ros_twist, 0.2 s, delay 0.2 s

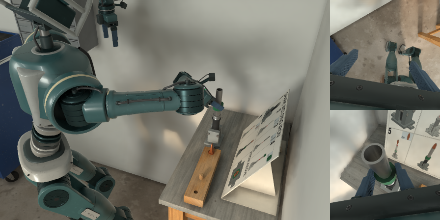R 617 -150 193, 74 -17 -65, -23 -97 -1, 42. L 320 266 396, 0 0 -100, 0 -100 0, 110. Base. Camera -70 -976 894, 38 73 -57, 88 -48 -1

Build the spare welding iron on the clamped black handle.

right_twist: {linear: {x: 0.000, y: 0.000, z: -0.007}, angular: {x: 0.00, y: 0.00, z: 0.00}}
right_gripper: {position: 0.032}
left_twist: {linear: {x: 0.000, y: 0.000, z: 0.000}, angular: {x: 0.00, y: 0.00, z: 0.00}}
left_gripper: {position: 0.110}
cmd_vel: {linear: {x: 0.000, y: 0.000}, angular: {z: 0.00}}
